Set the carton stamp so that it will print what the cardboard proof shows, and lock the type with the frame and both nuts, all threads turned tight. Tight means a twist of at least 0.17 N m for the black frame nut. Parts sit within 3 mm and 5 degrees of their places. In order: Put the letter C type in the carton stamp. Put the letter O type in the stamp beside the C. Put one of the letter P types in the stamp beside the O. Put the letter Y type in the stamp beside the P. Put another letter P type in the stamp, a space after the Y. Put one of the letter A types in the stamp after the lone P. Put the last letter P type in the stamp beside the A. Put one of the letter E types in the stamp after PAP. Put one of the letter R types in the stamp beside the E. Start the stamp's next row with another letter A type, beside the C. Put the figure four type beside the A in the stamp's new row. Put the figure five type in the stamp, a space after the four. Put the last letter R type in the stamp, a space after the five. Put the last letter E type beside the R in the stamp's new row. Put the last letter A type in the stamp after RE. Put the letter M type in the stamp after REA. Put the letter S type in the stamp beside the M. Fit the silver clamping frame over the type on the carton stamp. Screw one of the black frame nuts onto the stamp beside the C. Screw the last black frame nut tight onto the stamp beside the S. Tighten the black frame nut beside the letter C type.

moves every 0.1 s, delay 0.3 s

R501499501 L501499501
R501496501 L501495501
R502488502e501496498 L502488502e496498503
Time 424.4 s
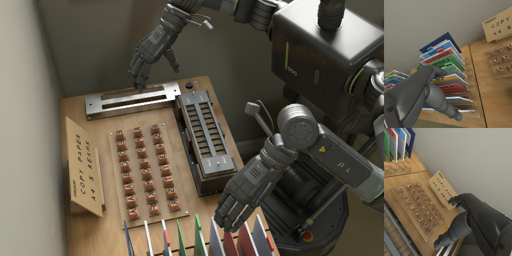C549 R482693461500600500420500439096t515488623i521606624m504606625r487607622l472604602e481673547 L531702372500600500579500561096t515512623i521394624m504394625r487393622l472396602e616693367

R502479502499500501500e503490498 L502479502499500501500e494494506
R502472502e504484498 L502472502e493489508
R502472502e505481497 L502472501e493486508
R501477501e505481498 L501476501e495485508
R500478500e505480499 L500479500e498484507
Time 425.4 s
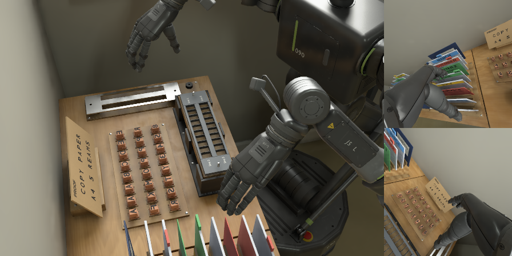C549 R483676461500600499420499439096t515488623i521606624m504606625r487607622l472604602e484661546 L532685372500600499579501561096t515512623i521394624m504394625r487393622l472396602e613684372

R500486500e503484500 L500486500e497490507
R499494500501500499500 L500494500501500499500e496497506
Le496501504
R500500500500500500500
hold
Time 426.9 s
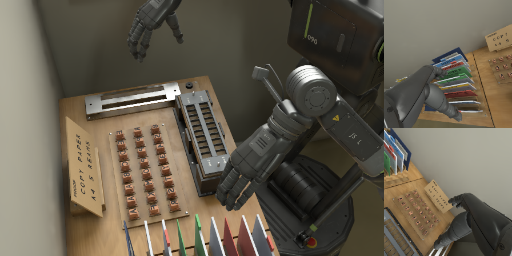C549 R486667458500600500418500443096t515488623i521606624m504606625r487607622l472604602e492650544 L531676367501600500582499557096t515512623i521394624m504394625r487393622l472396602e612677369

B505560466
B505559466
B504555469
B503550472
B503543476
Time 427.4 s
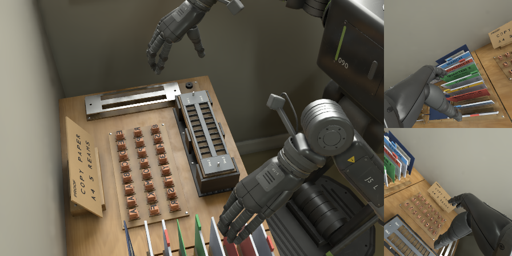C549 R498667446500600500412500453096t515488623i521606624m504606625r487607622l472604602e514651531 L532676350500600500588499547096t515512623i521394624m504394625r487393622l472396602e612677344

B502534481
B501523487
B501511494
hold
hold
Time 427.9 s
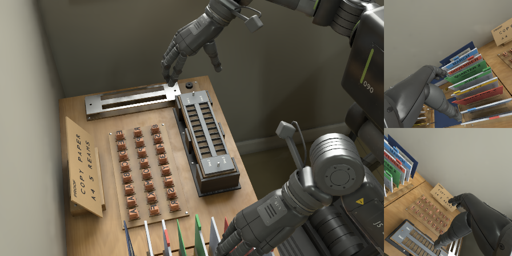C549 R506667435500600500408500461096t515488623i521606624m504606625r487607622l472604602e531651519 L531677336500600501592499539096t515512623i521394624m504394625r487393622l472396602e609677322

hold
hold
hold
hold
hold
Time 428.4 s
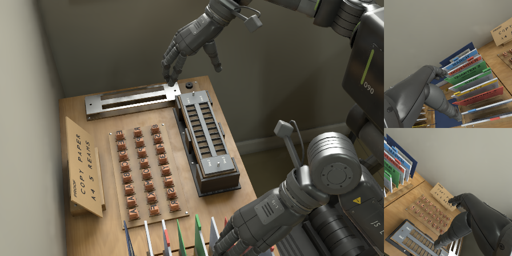C549 R506667436500600500408500462096t515488623i521606624m504606625r487607622l472604602e533651517 L531676337501600500592499538096t515512623i521394624m504394625r487393622l472396602e609677320

hold
hold
Rm500498500
Ri498500500m500481499r500489501l500498501
Ri496500500m500456485r500458494l502476507
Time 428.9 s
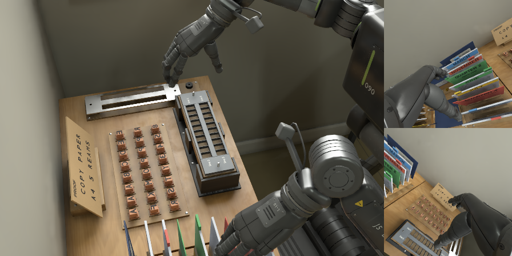C549 R506667435500600500408500462096t515488623i521606624m504606625r487607622l472604602e533650517 L531677336501600500592499538096t515512623i521394624m504394625r487393622l472396602e609677320

Ri495500500m502445462r502437467l506446496
Rm502459456r503449447l507439468
Ri498500500m502482469r502477457l505461455
Rl501489465
Rm500499494r500500496l500500486
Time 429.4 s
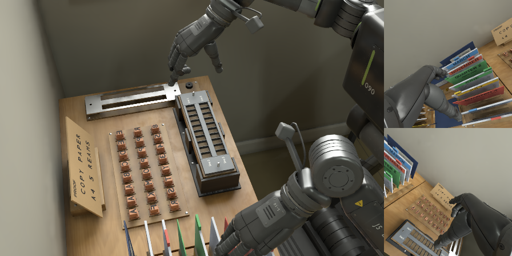C549 R506667435500600500408500462076t515488623i517605624m505553599r488550603l476563606e533650517 L531677336501600500592499538096t515512623i521394624m504394625r487393622l472396602e609677320

Ri500499500m500500495r500501495l500501493
R498503500t500506501i500494501
R492510500t500511501i500489501
R484521500t500512501i500485501
R477529500500501500500t500513500i500486500
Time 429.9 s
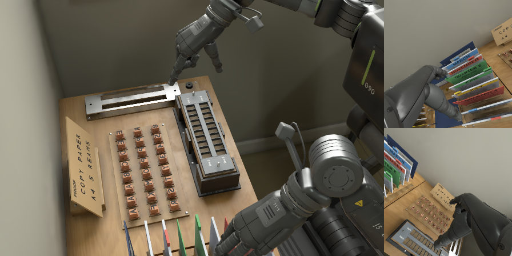C549 R506667435500600500408500462071t515488623i516604624m506543575r490540568l478538561e533650517 L531677336501600500592499538096t515512623i521394624m504394625r487393622l472396602e609677320

R472535500500502500500t500513500i500487500
R468540500t500513500i500487500
R468543500500503501500t500513500i500488500
R468543500500503501500t500511500i500489500
R470543499499503501500t500510500i500495500
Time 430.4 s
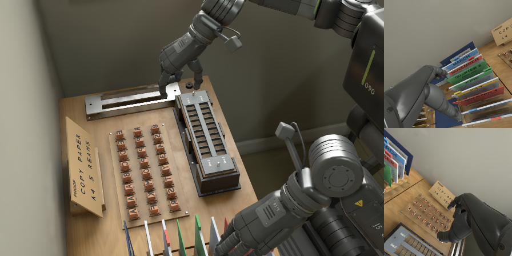C549 R496680434501600500407501463041t515508624i516583625m506543574r490540566l478539559e532656517 L531677336501600500592499538096t515512623i521394624m504394625r487393622l472396602e609677320

R471545499499503500500t500503500i500499500
R472546498500503500500t501508499i501489498m500500499r500500499
R473546498500503501500t500501500i499498500m500500501r501500500
R473547499500503501500t500506499i500494499m500501500r500500499
R474548499500503501500t501519495i502484495m500500498r500500497l501501498
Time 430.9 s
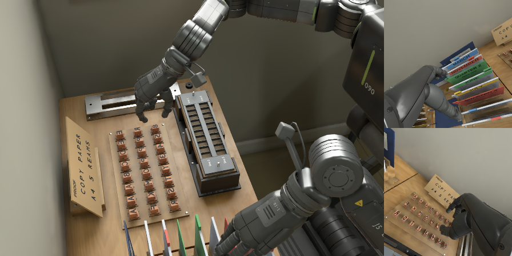C549 R480703434501600500405501468021t515521624i516572625m506543574r490540566l478539559e531666516 L531677337501600500592499538096t515512623i521394624m504394625r487393622l472396602e609677320

R475547499500503501500t499499500i499503500m500500501r499500500l501500500
R477546498500503501500i499508502m500500501r500500501
R478541499i498512503
R481535499l500500501
R485527499
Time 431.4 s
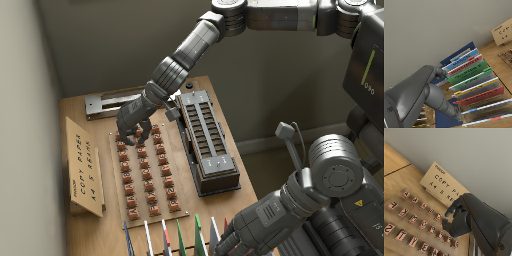C549 R466727433500600500404500473006t515532623i516562624m506543574r490540565l479539559e530676509 L531677337501600500592499538096t515512623i521394624m504394625r487393622l472396602e609677320

R490520499
R494512500
hold
hold
hold
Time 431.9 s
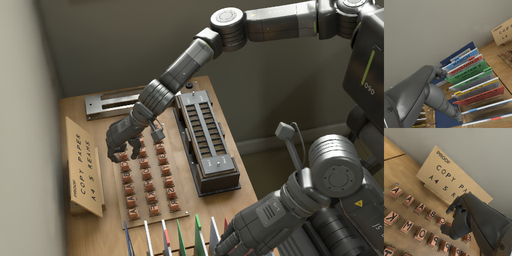C549 R458742432500600500404500474018t514524624i515570625m506544574r490540566l479539560e530683501 L531677336501600500592499538096t515512623i521394624m504394625r487393622l472396602e609677320

R501499501
hold
R501498501
R502498501
hold
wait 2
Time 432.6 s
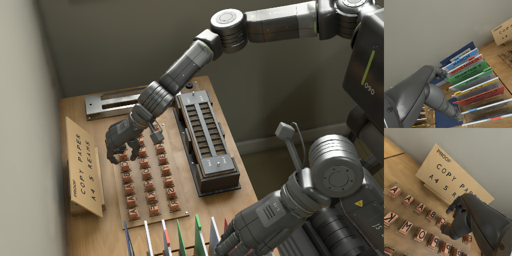C549 R458743432500600500403500474018t514523624i515570625m506544574r490540566l479539560e530684500 L531677336501600500592499538096t515512623i521394624m504394625r487393622l472396602e609677320

R499507504499502500500t501503500i500498500
R498515507499503500500t501507499i501493499m500500499l500500499
R498519506t501501500i500498500m500499500l500501500
R499515502t501507499i501493498m500500499r500500499l500500499
R500509500t500498501i499502501m500500501r500499500l501500500
Rr500500501
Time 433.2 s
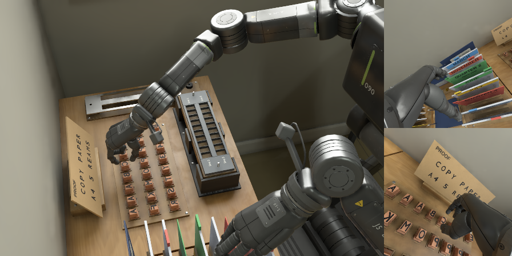C549 R457746433500600500403500476014t515526624i515567625m506544574r490540566l479539560e531685501 L531677336501600500592499538096t515512623i521394624m504394625r487393622l472396602e609677320

Ri499504501r500500501l500500501
hold
hold
hold
hold
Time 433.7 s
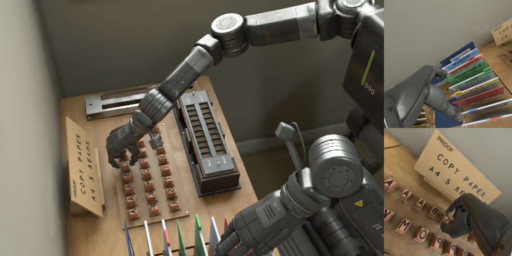C549 R457751434500600500403500476014t515526625i515568626m506543575r490540566l478539560e531687500 L531677337501600500592499538096t515512623i521394624m504394625r487393622l472396602e609677320

R501498500
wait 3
Rt500506500i500494500
hold
Rt500506500i500494500
Ri501496500
Rt500505498i501494498m500500499r500500499l501500499
Rt501511496i502489496m500500497r500500497l501500497
Rt501515495i502485495
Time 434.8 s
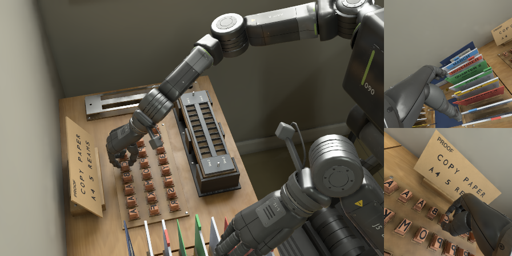C549 R457750434500600500403500476008t515531625i515563626m506543575r490540566l478539560e531687500 L531677336501600500592499538096t515512623i521394624m504394625r487393622l472396602e609677320

Ri502487496m500500497r500500497l501500497
Rm500500497r500500497l501500497
Rm500500497r500500497
Rm500500497r500500497l500500498
Rt502514496m500500497r500500497l500500498
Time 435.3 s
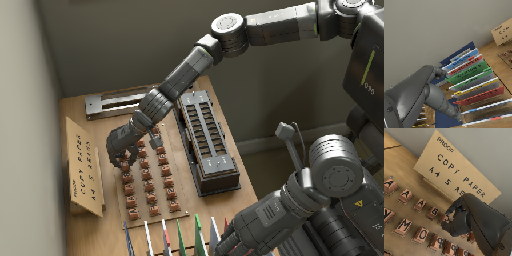C549 R457750434500600500403500476006t515532624i516561625m506544571r490540563l479539556e531687500 L531677336501600500592499538096t515512623i521394624m504394625r487393622l472396602e609677320

R501494500
R501486500m500500497r500501497l500501498
R501474501
R501462501i502487495m500500497
R504452505m500501498r499501499l500501499
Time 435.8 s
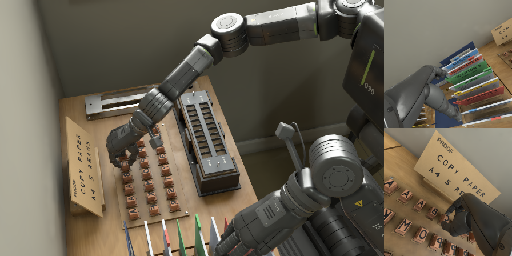C549 R457749434500600500403500476006t515532624i516561625m506544567r491540559l479539553e531687500 L531677336501600500592499538096t515512623i521394624m504394625r487393622l472396602e609677320

R511449510
R520454519
R531466528m500500499r500502499l500501499
R539481536500500499500
R543492540
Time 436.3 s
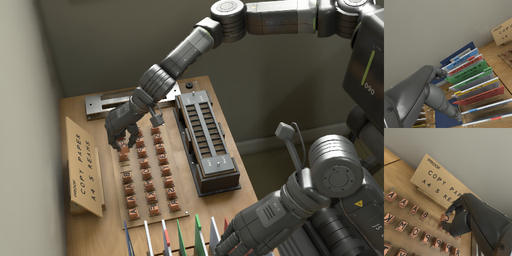C549 R459729436499600499403499476006t515532624i516561625m506545563r490541557l478541551e530679506 L531677336501600500592499538096t515512623i521394624m504394625r487393622l472396602e609677320

R544498540
R545501540
R545501540
R544500539
R543501539
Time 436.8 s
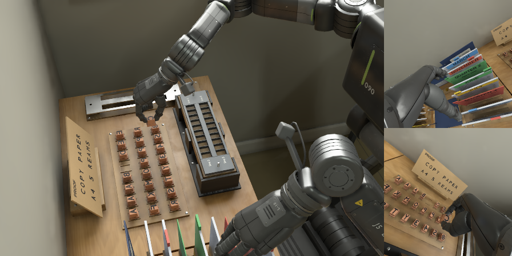C549 R478722454499600499403499477006t515532624i516561625m507545563r490543556l478542550e537674529 L531676337501600500592499538096t515512623i521394624m504394625r487393622l472396602e609677320

R542501538
R536507531501499499500
R525517521
R514523510
R506521504
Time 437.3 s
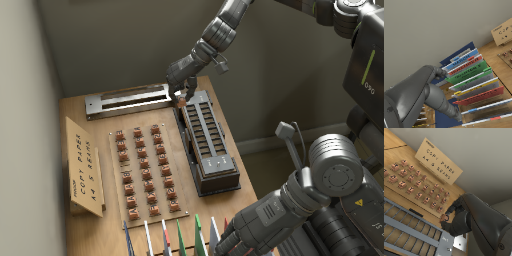C549 R499723474499600499403499476006t515532624i516561625m507545563r490543556l478542550e553671551 L531676337501600500592499538096t515512623i521394624m504394625r487393622l472396602e609677320

R502513500
hold
R501501499
R501499500
hold
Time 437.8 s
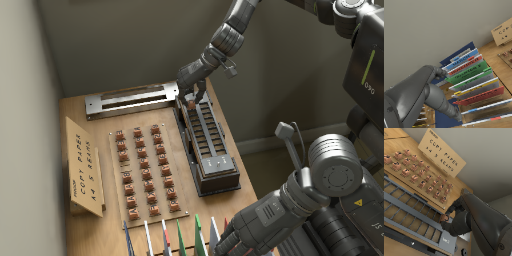C549 R504732478500600500403500476006t515532624i516561625m507545563r490543556l478542550e559672556 L531677337501600500592499538096t515512623i521394624m504394625r487393622l472396602e609677320

hold
R500498502500502500500
R499499504500503500500
R499500504
R500502502
R501504500
R502505499
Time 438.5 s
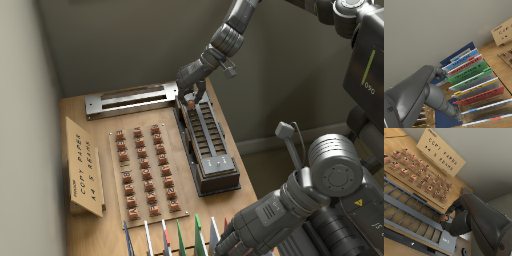C549 R503732479500600500403501478006t515532624i516561625m507545563r490543556l478542550e559672556 L531676337501600500592499538096t515512623i521394624m504394625r487393622l472396602e609677320

R502505499
R502504500t503514496
hold
hold
R502501500
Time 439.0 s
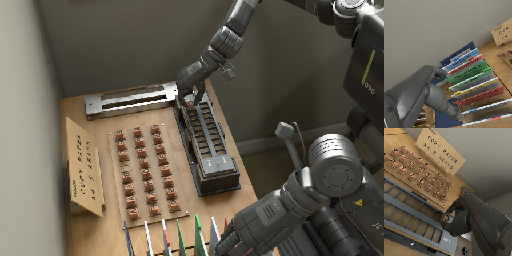C549 R503734479501600500402501478006t515532624i516561625m507545563r490543556l478542550e559672556 L531676337501600500592499538096t515512623i521394624m504394625r487393622l472396602e609677320

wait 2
Rt501507498i501493498
Rt500499500i500499500
Ri500501500
Rt500498500i500501500
R501500500t500498500i500502500
Rt500497500i500502500
Ri500503500
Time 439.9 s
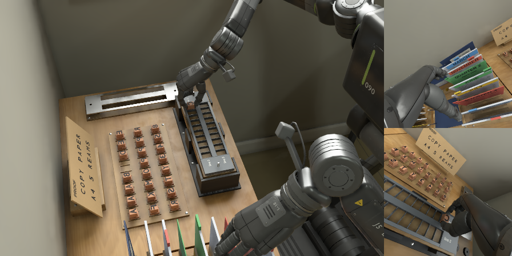C549 R503735479500600500402500478008t516531624i516563625m507545563r490543556l478542550e559672556 L531677337501600500592499538096t515512623i521394624m504394625r487393622l472396602e609677320

Ri500503500
hold
hold
Rt500499500m500499503r500499502l500499501
Rm500499506r500497503l501498505
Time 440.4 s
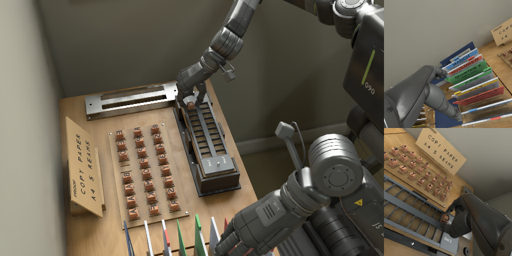C549 R503735479501600500402501478013t516528624i516567625m507545563r490543556l478542550e559673556 L531676337501600500592499538096t515512623i521394624m504394625r487393622l472396602e609677320

R501495500i499500500m500500507r500498506l500499504
R501489500m500500506r500499504l501498504
R499480497t499499500m500500502l500499504
R496472491m500500502r500500502l501499504
R489474480m500500502r500500502
R480486467r500500502
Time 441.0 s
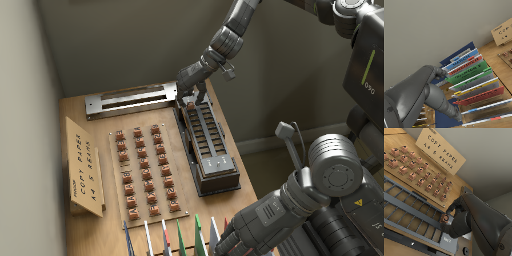C549 R503734479501600500402501478014t516527624i515567625m507544570r490540561l478540555e560672556 L531676337501600500592499538096t515512623i521394624m504394625r487393622l472396602e609677320

R474498456m500500502r500500502l500500501e463508464
R472504451m500500502r500500502e462510457
R471505451r500500502
R472506452499499501500
R472506453
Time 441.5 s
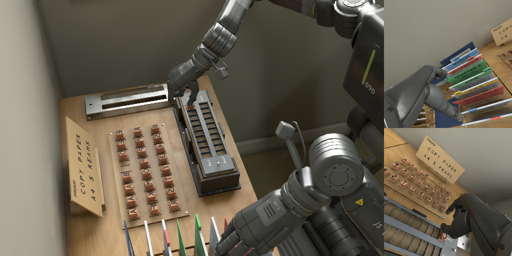C549 R496726467501600500402501478014t515526624i515567625m507543572r490540564l479539559e549674547 L531676337501600500592499538096t515512623i521394624m504394625r487393622l472396602e609677320

R472506453500499501500
R473509454
R474513456500499501500
R480520465
R487527477
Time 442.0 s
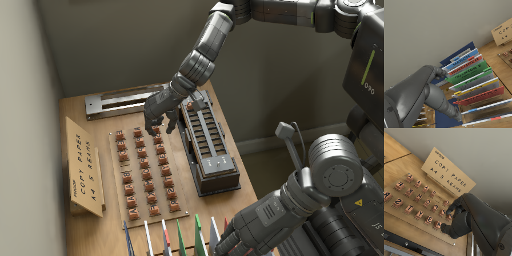C549 R482729443501600500403501477014t515526624i515567625m507543574r490540566l478539559e535679523 L531676337501600500592499538096t515512623i521394624m504394625r487393622l472396602e609677320

R494529489
R498524497
R500515500
hold
hold
